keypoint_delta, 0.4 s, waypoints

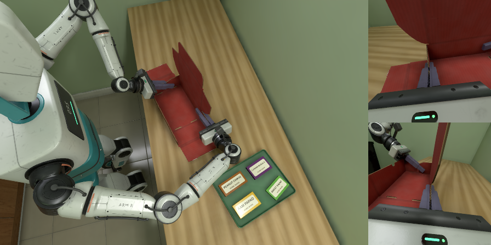R 41 784 419, -44 26 86, 89 0 46, 2. L -93 797 574, 75 55 38, 45 0 -89, 2. Base. Camera 1685, -3 91 42, 100 3 0

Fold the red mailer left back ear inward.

R500501500479498489518498509 L501500500498500505502500497
